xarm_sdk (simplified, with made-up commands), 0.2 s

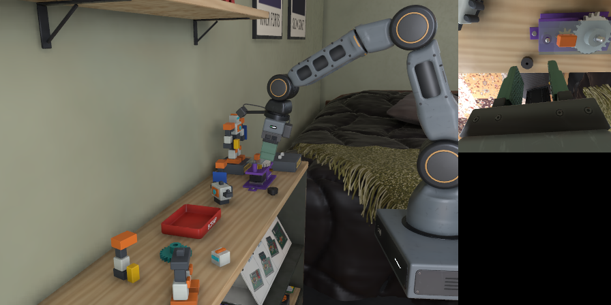R 473 -147 114, 20 -4 -98, -9 -100 2, 40. Camera 460 1000 414, 10 -96 -25, -99 -10 -2
arm.set_servo_cartesian([472.7, -146.9, 114.5, 179.0, -12.0, -5.0])
arm.set_gripper_position(363)

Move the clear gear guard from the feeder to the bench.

arm.set_servo_cartesian([488.3, -177.1, 125.5, 179.5, -17.0, -11.3])
arm.set_gripper_position(309)
